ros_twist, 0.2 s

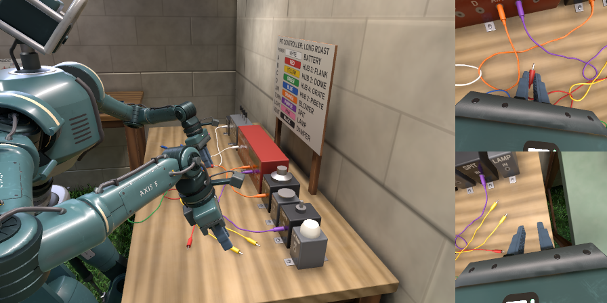R 449 -301 138, 41 1 -91, 2 -100 0, 26. L 474 197 81, 36 -19 -91, -45 -89 1, 11. Base. Camera 355 -833 579, 17 90 -40, 98 -18 1

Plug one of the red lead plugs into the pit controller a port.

right_twist: {linear: {x: 0.000, y: 0.000, z: 0.000}, angular: {x: 0.00, y: 0.00, z: 0.00}}
right_gripper: {position: 0.026}
left_twist: {linear: {x: 0.099, y: 0.216, z: 0.000}, angular: {x: 0.03, y: -0.01, z: 0.59}}
left_gripper: {position: 0.000}
cmd_vel: {linear: {x: 0.000, y: 0.000}, angular: {z: 0.00}}
